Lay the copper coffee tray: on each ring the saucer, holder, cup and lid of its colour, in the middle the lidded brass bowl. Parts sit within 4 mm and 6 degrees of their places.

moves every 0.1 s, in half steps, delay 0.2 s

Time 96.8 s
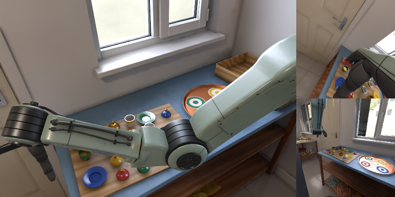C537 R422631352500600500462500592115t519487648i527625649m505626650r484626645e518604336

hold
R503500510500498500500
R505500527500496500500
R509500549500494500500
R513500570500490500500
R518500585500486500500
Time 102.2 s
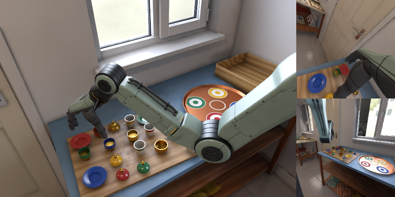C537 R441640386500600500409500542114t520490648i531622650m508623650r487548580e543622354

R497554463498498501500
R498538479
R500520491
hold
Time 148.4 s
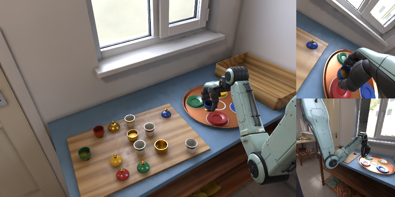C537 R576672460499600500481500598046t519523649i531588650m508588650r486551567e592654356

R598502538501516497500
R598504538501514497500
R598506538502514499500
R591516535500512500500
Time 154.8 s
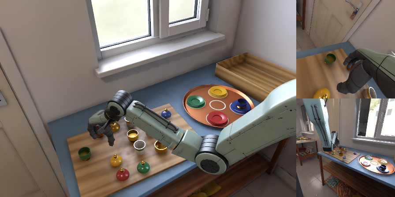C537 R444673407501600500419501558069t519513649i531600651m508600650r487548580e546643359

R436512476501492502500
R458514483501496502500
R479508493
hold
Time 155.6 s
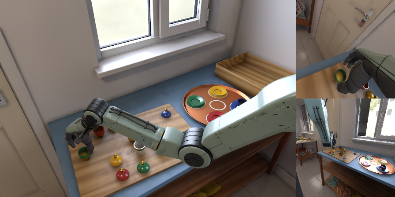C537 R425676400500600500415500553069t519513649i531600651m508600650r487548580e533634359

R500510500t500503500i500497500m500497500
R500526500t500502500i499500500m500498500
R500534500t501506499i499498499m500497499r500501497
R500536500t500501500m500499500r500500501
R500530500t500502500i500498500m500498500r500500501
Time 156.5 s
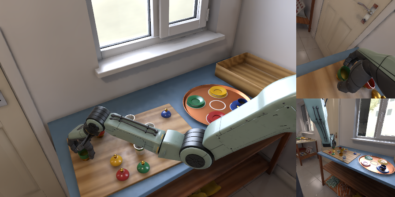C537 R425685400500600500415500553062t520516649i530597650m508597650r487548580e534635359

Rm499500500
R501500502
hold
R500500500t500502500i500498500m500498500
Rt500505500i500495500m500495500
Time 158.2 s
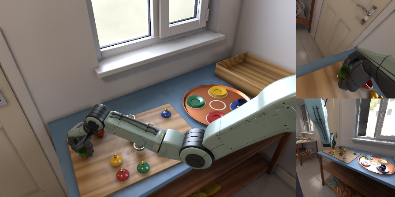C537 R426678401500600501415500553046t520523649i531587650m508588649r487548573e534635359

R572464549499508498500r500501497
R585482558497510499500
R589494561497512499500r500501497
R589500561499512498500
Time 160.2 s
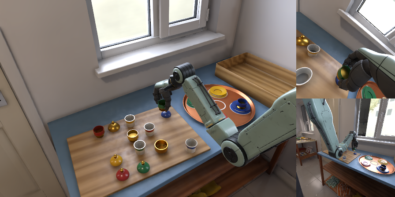C537 R515670462500600500453500589046t520523649i531587650m508588649r487551567e573649369

R586500560502516499500
R586500560502514499500
R585500558502514499500
R587504557502514499500
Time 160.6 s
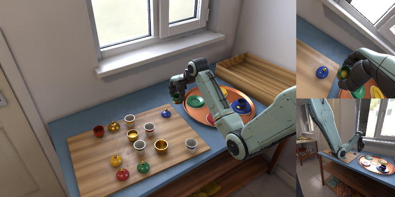C537 R537671476500600500465500594046t520523649i531587650m508588649r487551567e579648376

R584510556502512499500
R575522552499510498500
R565534544499506498500
R540540527502504499500
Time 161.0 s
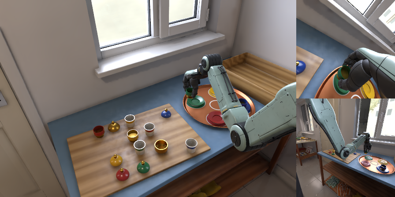C537 R554672487499600500473500596046t520523649i531587650m508588649r487551567e583646380

R516542510
R503526501
R499508498
hold
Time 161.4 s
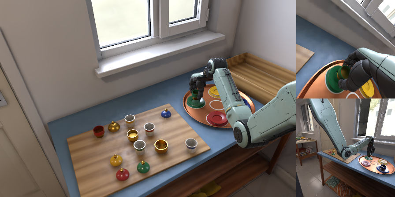C537 R562681493500600499475501597046t520523649i531587650m508588649r487551567e586645383

hold
hold
Rt502508499i499495500m500497500
R498498501
hold
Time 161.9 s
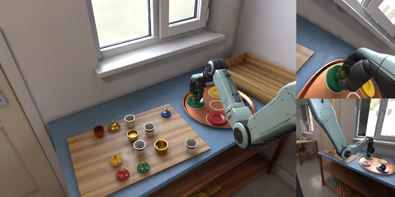C537 R561681493500600500475500597046t520523649i531587650m508588649r487551567e586646382

hold
hold
R500512500
R500524500
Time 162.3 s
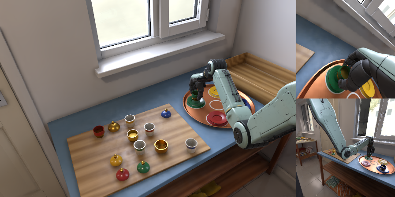C537 R561681493500600500475500597046t521523649i531587651m508588650r487551567e586646382

R500524500
R500516500
hold
hold
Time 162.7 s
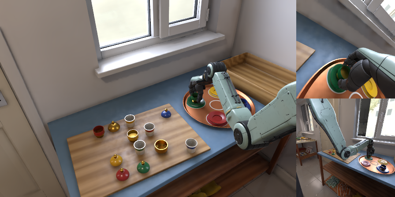C537 R561685493500600500475500597046t521523649i531587651m508588650r487551567e586646381

R500500500
Rt500508499i499495499
hold
hold
R500500500t500504500i500498500m500498500
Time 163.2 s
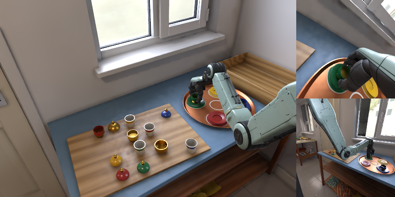C537 R561686493500600500475500597046t521523649i531587650m508588650r487551567e586646381

Rt501500500i501500500m500500501
Ri500501500m500501500
Rt500499500
Ri499501500m500501499
R500494500t500499500i500501500m500502500
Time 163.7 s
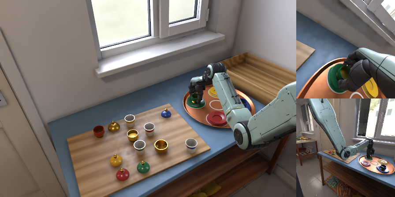C537 R561686493500600500475500597048t521522649i531589651m508589650r487551567e586646381

R499478498t500495500i500505500m500505500r500500501
R496464497t499492500i500509500m500508500r500498506
R476454488500498500500t499491500i500510500m500509500r500499506
R450454476500496500500t499495500r500499507
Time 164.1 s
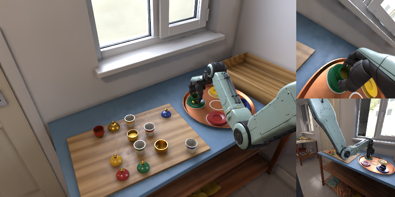C537 R561684493500600500475500597052t521520649i531591651m508591650r487551568e586646382

R427466467500492500500r500499506
R412480459499490498500r500498505
R406492456497488499500i500500499r500499503
R403498455498486501500
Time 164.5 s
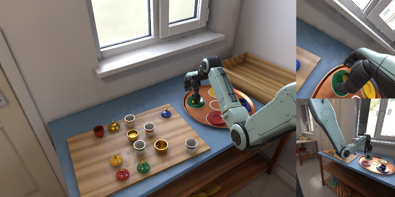C537 R549674487500600501471499596069t520512649i531600651m508600650r487549577e581646380

R405500454501486502500r500500501
R405498454501486502500
R406498456498486501500
R404498456498484501500
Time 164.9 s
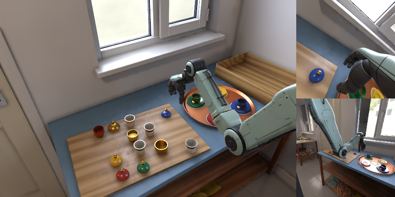C537 R530674478500600501463500593069t520512649i531600650m508600650r487548579e576647377

R404500456498484501500
R406500456500484500500
R406498456501484502500
R405498454499484503500
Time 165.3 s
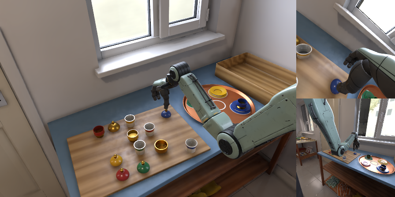C537 R506674467501600500451500587069t520512649i531600650m508600650r487548580e567646374

R406498456498484501500
R404500456500482500500
R404498456501484502500
R406498456499486503500
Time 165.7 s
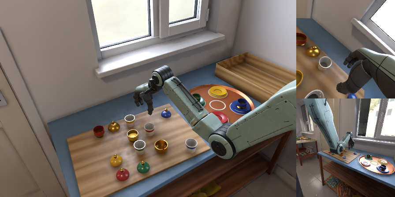C537 R485673457501600500440501580069t520512649i531600650m508600650r487548580e559643374

R406498456499486503500
R405498454501484502500
R405498454500486500500
R406498456500488500500
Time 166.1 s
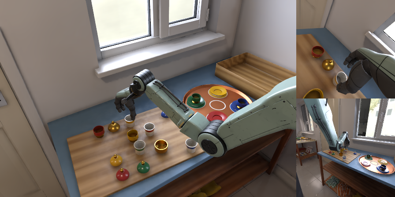C537 R463673446500600500431500573069t520512649i531600650m508600650r487548580e549639374

R412502459501490502500
R418506463499490503500
R438512471499492503500
R459514480
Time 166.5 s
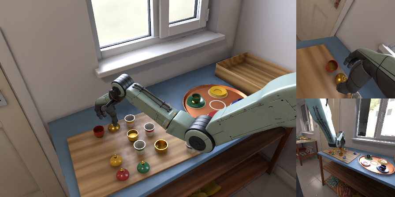C537 R445673438501600500426501567069t520512649i531600650m508600650r487548580e540634373

R479510490
hold
hold
hold
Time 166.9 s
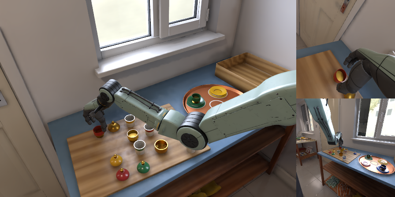C537 R435676433500600500423500564069t520512649i531600650m508600650r487548580e534630373

hold
hold
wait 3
R502518499t500503500i500497501m500497500
R502534499i500498501m500498500
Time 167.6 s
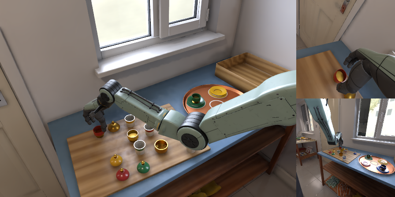C537 R435676433500600500423500564069t520512649i531600650m508600650r487548580e534630373

R500538500t500507499i500496500m500496499r500500497
R500532500t500501500i500498500m500499500r500501500
R500524500t500502500m500498500r500500501
R500518500t500498500m500501500
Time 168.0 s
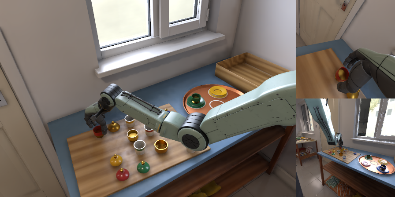C537 R435682433500600500423500564063t520515649i531598650m508597650r487548579e534631372

Rt500499500
Rm500501500
hold
hold
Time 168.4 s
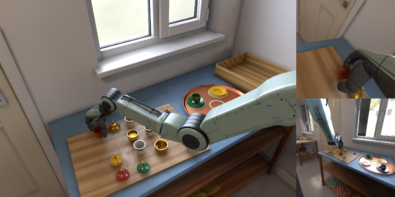C537 R435686433500600500423500564062t520516649i531597650m508597650r487548580e535631372

Rt500504500i500496500m500497500
Rt500507500i500493500m500493500
Rt500510500i500490500m500490500
Rt500511500i500494500m500489500
Rt500503500i500493499m500495500
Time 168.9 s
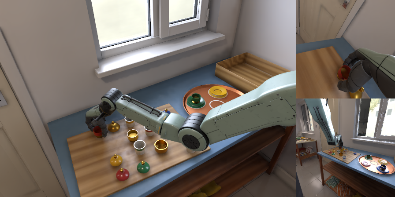C537 R435685433500600500423500564049t520522649i531590650m508590650r487548580e535631372

Rt500501499i500497499m500500499
Rt500506499i499496499m500499499r500500497
Rt500508498m500498499r500500496
R500490500t501509499i499496499m500497499
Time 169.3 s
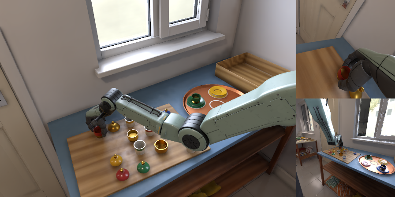C537 R435685433500600500423500564047t520521649i531587650m508588650r487548580e535631372

R500472500i500495499m500496499r500500496
R510452502
R522434504r500500497
R548436507500504500500r500501497
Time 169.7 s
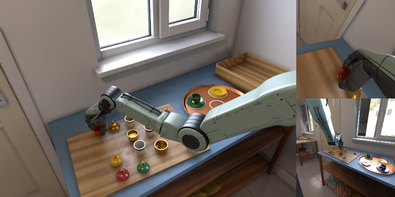C537 R435681433500600500423500564046t520523649i531587650m508588649r487548574e535631372

R581454513499508498500
R603478518499510498500r500501497
R609492517499512498500
R609500517499514498500r500501498
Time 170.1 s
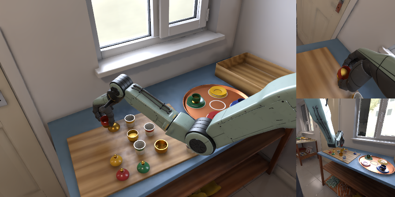C537 R448670435500600500426499567046t520523649i531587650m508588649r487549571e541635372

R610502518499516498500
R612502518499516498500r500502498
R612502518499516498500
R610502518499516498500
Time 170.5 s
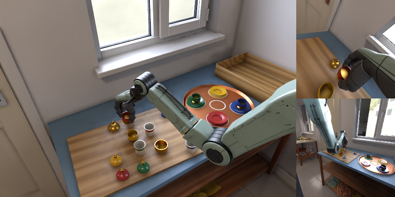C537 R473669439499600500434499575046t520523649i531587650m508588649r487550569e555644368

R610502518499518498500
R610502518499518498500
R610502518501518497500
R612502518501518497500
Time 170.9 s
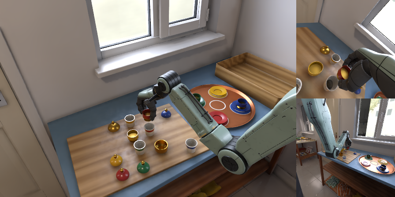C537 R497670443499600500444499583046t520523649i531587650m508588649r487552567e568650363

R611502516499518498500
R609502517499518498500
R610502518499518498500
R610502518499518498500
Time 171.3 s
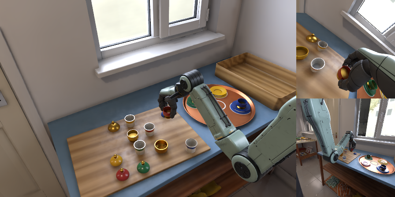C537 R524670447499600500457499590046t520523649i531587650m508588649r487552567e581654356

R611502516501518497500
R611502516501516497500
R610502518499516498500
R610504518499514498500
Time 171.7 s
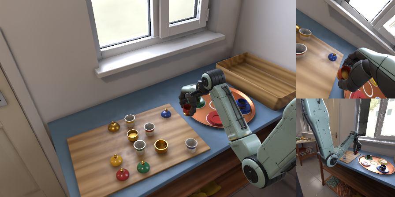C537 R549670450499600500469499595046t520523649i531587650m508588649r487552567e587655352

R609506517501514497500
R602514516501512497500
R593528516499510498500
R571540511499508498500
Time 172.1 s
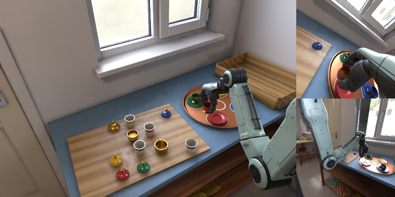C537 R570671454499600500478500597046t520523649i531587650m508588649r487552567e590655350

R538546505
R514536502
R502516499
hold
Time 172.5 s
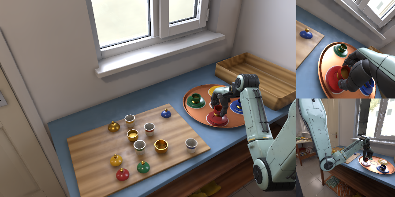C537 R583680456500600499482501598046t520523649i531587650m508588649r487552567e592656348

R500500500
hold
R500508500
R498520501
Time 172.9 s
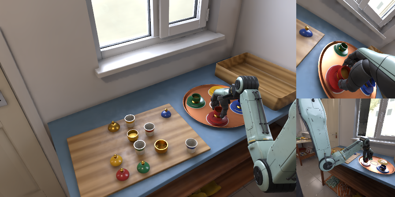C537 R583681456500600500482500598046t520523649i531587650m508588649r487552567e592656347

R499524503
R501518502
R500510500
R500504500
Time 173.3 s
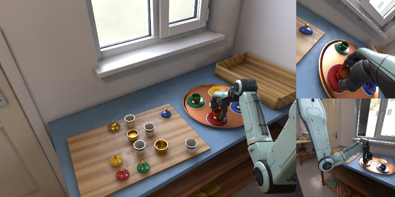C537 R583686456500600500482500598046t520523649i531587650m508588649r487552567e592656346

hold
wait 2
R500500500t500504500i499498500m500498500
Rt500499500i500499500m500499500
Ri500501500m500501500
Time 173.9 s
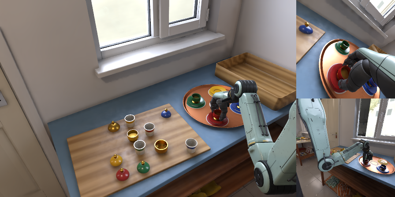C537 R583686456500600500482500598046t520523649i531587650m508588649r487552567e592656346

hold
R500498500t500499500i500501500m500502500
R500494500i500502500
R497478499t500495500i500505500m500505500r500500501
R492464497t500493500i500509500m500508500r500498505
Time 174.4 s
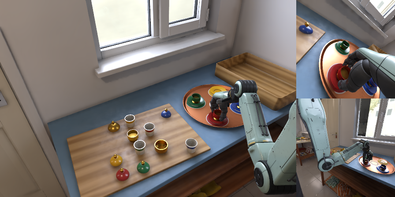C537 R583686456500600500482500598050t520520649i531589650m508590650r487552567e592656346

R466462490500494500500t500493500i500509500m500509500r500499506
R435466481500488500500r500499506
R410474473500482500500r500499506
R399486468500478500500r500498505
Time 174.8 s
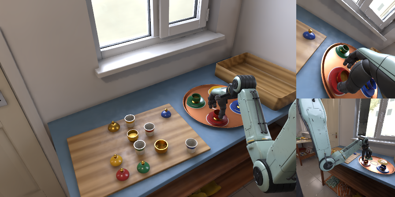C537 R575678454500600500478500597067t519513649i531599650m508599650r487550573e592656347

R396492467500476500500r500499504
R394496468498474501500
R395496470499472503500
R395498470499470503500r500500501
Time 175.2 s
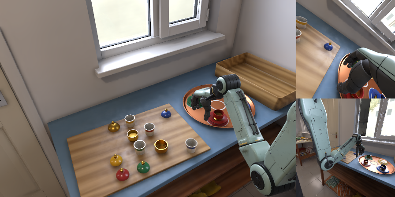C537 R555676448501600501463500593068t519512649i531599650m508600650r487549579e590656346

R394496468499468503500
R394496468499468503500
R394498468499470503500
R393496471499470503500
